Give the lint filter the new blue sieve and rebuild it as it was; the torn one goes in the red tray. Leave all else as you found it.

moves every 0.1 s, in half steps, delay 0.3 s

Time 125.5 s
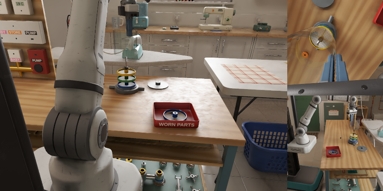C525 R484536479500600500541500409003e471477387

R499600503
R500600500
R500592500
R500588500
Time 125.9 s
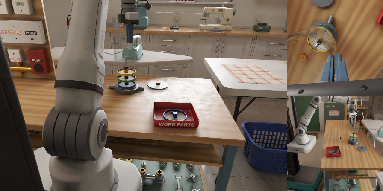C525 R484546480500600500541500409003e471478388

R500584500
R500570500
R500550500
R500526500
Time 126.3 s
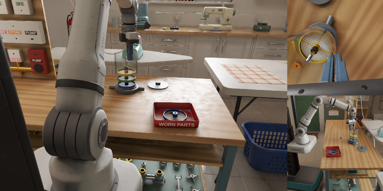C525 R484568480500600500541500409003e472481393

hold
hold
hold
R500502500
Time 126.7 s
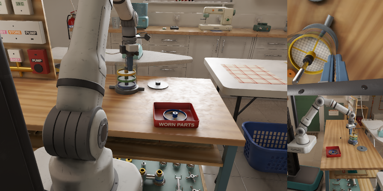C525 R484577480500600500541500409003e472482395

R500508500
R500512500
R500510500
hold
R500502500501500502525
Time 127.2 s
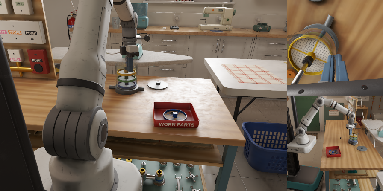C525 R484578480500600500541500409003e472482395

hold
hold
hold
hold
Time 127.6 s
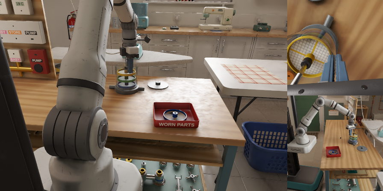C525 R484580480500600500541500409003e472483396

hold
hold
hold
R499470498500500500518
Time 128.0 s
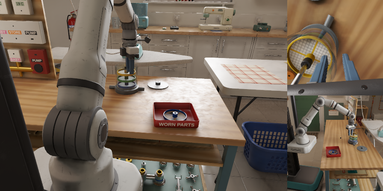C525 R484580480499600500541500409028e472483396

R503444501500498500500
R517436511502496499500
R536456526499494498500
R566484547499490498500
R585508561500488500500
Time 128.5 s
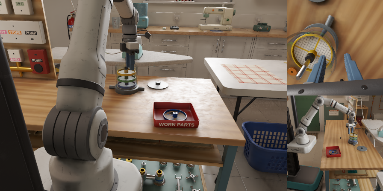C525 R484573480499600500542500409040e472482394

R595528567500484500500
R594540566500482500500
R590552563500482500500
R583564558502482499500
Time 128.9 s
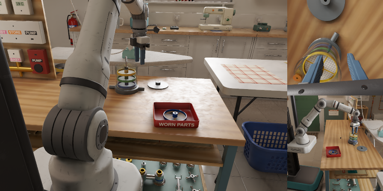C525 R498570490500600500548500412046e477487400

R569582549502484499500
R553590540502486499500
R533584523500490500500
R513566511500492500500
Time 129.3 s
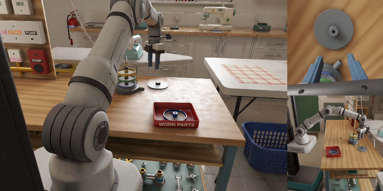C525 R517584504500600500560500420046e489508416

R501536502
hold
hold
hold
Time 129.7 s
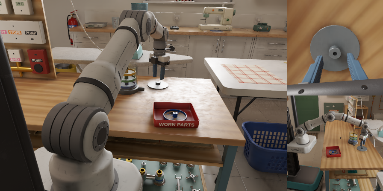C525 R521598507499600499565500424046e492518421

R500516500
R500534500
R500540500
R500530500
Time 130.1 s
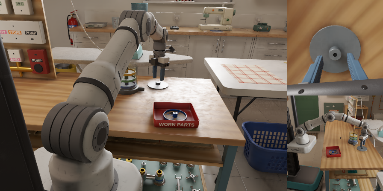C525 R521598507500600500565500424046e492518421

R499518498
hold
hold
hold
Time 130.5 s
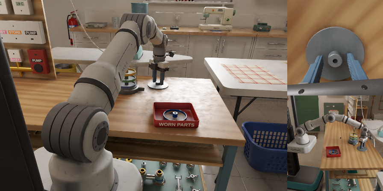C525 R521605507500600500565500424046e493520422

R500498500500500500460
R500500500500500500460
R500500500500500500460
R500500500500500500462
hold
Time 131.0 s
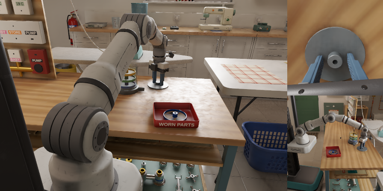C525 R521606507500600500565500424046e493520422

hold
hold
hold
R500466500
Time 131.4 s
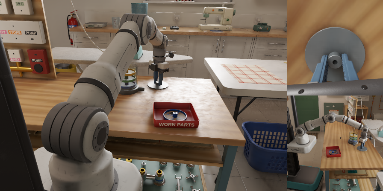C525 R521606507500600500565500424025e493520422

R499432498502496499500
R496398497502492499500
R494388497500488500500
R488382495498486501500
R480382492500484500500
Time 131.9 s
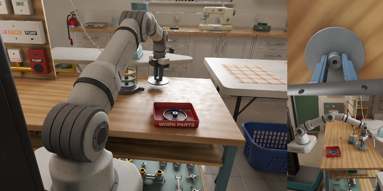C525 R521594507500600500567500425025e492516420

R466386487500484500500
R453394484500482500500
R437408479500482500500
R422422473500480500500
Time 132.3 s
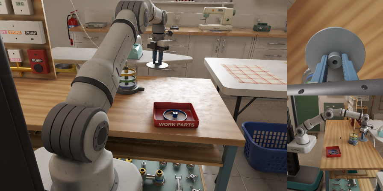C525 R517571505500600500574500433025e489508416

R407440466500482500500
R397460464500482500500
R392482462498484501500
R395500465498486501500
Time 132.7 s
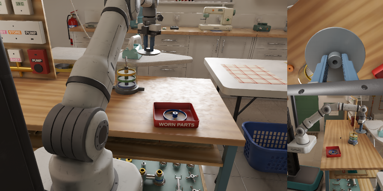C525 R505556501500600500582500442025e483500412

R417520472500490500500
R442530481500494500500
R472524490
hold
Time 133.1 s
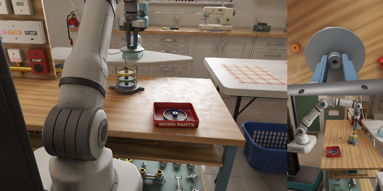C525 R482554493500600500588500452025e471487401

R499500498
hold
hold
R502498499
hold
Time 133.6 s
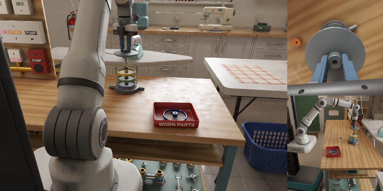C525 R478557492500600500588500453025e469486400

R502498499
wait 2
R502508499
R502518499
R500526500
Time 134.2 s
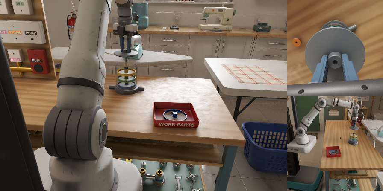C525 R478557492500600500588500453025e470486400

R500526500
R499532498
R502526499
R499522498
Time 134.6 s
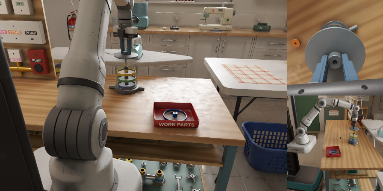C525 R478561492500600500588500453026e470486400

R502518499
R500510500
hold
hold
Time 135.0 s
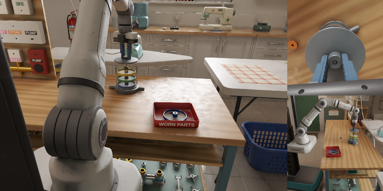C525 R478566492500600500588500453026e470487401

hold
R500502500
R498500501
hold
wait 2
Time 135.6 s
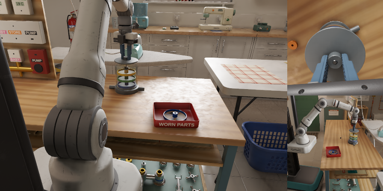C525 R478566492500600500588500453025e470487401

R502500499
R502502499
hold
hold
R500500500
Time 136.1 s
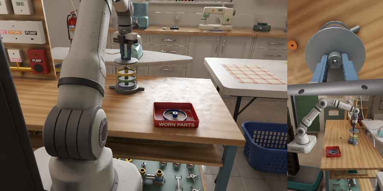C525 R478567492500600500588500453025e470487401

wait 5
R497500499
hold
hold
hold
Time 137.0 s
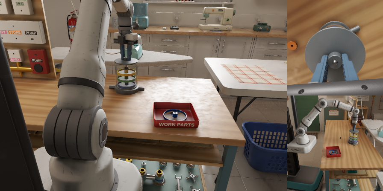C525 R478567492500600500588500453025e470487401

R500514500
R500528500
R500532500
R500520500
R500508500
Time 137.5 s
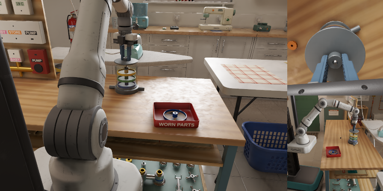C525 R478568492500600500588500453025e470487402

R500502500500500500521
hold
hold
hold
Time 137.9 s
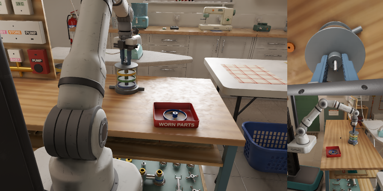C525 R478573492500600500588500453025e470488403

hold
hold
hold
hold
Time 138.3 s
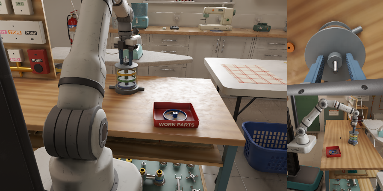C525 R478573492500600500588500453046e470488403

R499494498
R499472498
R500444500500500500506
R498420501
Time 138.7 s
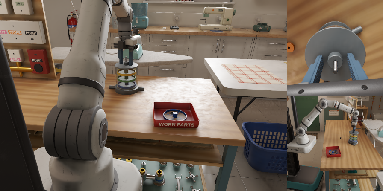C525 R478573492500600500588500453046e470488403

R494412501
R473432510
R454464520
R429508533
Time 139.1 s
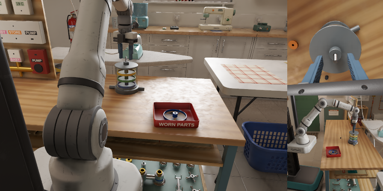C525 R478564492500600500588500453051e470487401

R417536540
R413558542
R417570540
R426578535
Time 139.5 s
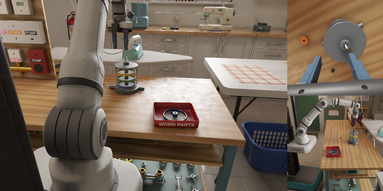C525 R467556497500600499588500453052e464490405

R431584532
R442592526
R450598525
R464602517
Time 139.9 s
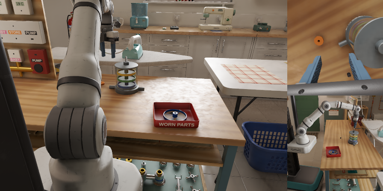C525 R453569503500600499588499453052e459497412

R476602510
R489584506
R496560502
R500530500
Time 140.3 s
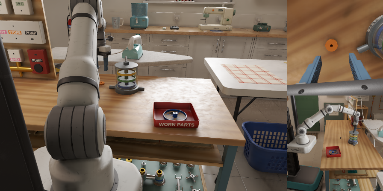C525 R442588508500600499588499453052e453507419

hold
hold
hold
R500520500
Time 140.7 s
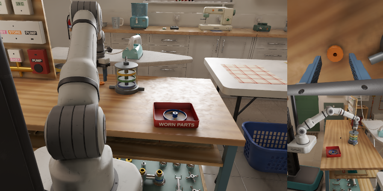C525 R441602509500600499588499453052e452512422

R500538500
R500542500
R500526500
R500514500
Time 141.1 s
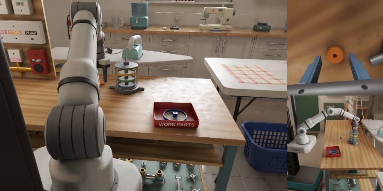C525 R441604509500600500588500453052e452512422

hold
hold
R500504500500500500460
R500504500500500500460
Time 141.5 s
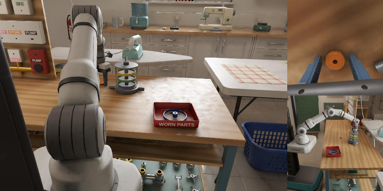C525 R441609509500600500588500453052e452515423

R500504500500500500460
R500504500500500500460
R500504500500500500462
hold
hold
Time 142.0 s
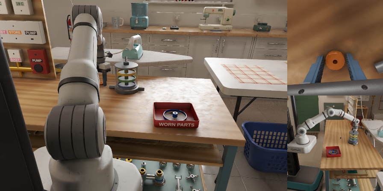C525 R441609509500600500588500453038e452515423

hold
R500470500
R500434500500498500500
R505398497502496499500
R510386493500496500500
R521384489500494500500
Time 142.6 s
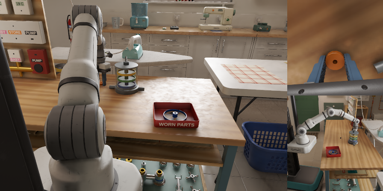C525 R441607509500600499588500453034e452514423

R534386482500494500500
R550396475500494500500
R565404468500494500500
R580420462498494501500
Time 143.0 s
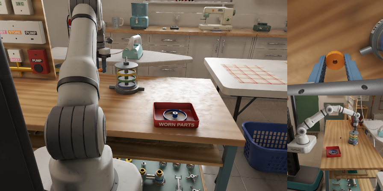C525 R443586508500600500589500455034e454505418

R588430458498494501500
R595448454499494498500
R597464453499494498500
R580490460
